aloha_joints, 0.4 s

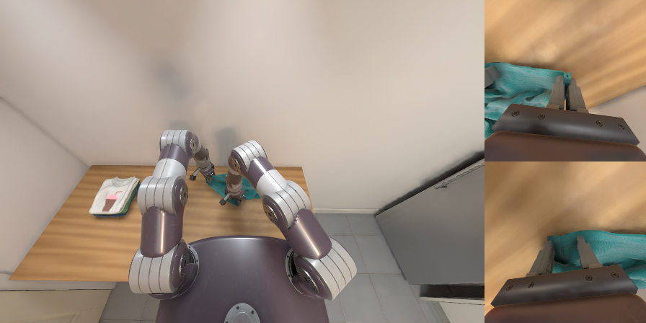R joints -34 67 6 92 -1 14 61, 404 38 816, 0 0 -100, 46 89 0, 45. L joints 1 58 17 77 0 28 -46, 512 194 859, -1 0 -100, 70 71 -1, 11. Torso joints 795. Base. Head 0 52. Camera 18 1 1664, 62 0 -79, 0 -100 0
[0.011, 1.013, 0.305, 1.345, 0.003, 0.485, -0.795, 0.12, -0.585, 1.166, 0.113, 1.608, -0.009, 0.249, 1.069, 0.48, 0.795, 0.000, 0.000, 0.000, -0.001, 0.906]

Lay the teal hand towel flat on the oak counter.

[0.012, 1.013, 0.304, 1.345, 0.004, 0.486, -0.796, 0.06, -0.589, 1.181, 0.106, 1.588, -0.003, 0.270, 1.067, 0.38, 0.794, 0.000, 0.000, 0.000, 0.000, 0.906]
